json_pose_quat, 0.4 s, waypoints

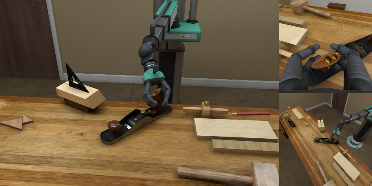R 982 -49 76, 75 27 -60, 33 -94 0, 27, tips 18 -22 147, 18 21 146, -18 22 146, -18 -21 146. Camera 1891 -58 685, -85 -7 -53, -8 100 0
{"arm": {"position": [0.982, -0.049, 0.076], "rotation": [0.076, -0.882, -0.152, -0.441], "gripper": 0.027, "thumb": [0.018, -0.022, 0.147], "index": [0.018, 0.021, 0.146], "middle": [-0.018, 0.022, 0.146], "ring": [-0.018, -0.021, 0.146]}}

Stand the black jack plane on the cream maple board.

{"arm": {"position": [0.983, -0.049, 0.076], "rotation": [0.076, -0.882, -0.151, -0.440], "gripper": 0.105, "thumb": [0.018, -0.063, 0.147], "index": [0.018, 0.064, 0.147], "middle": [-0.018, 0.065, 0.146], "ring": [-0.018, -0.065, 0.147]}}
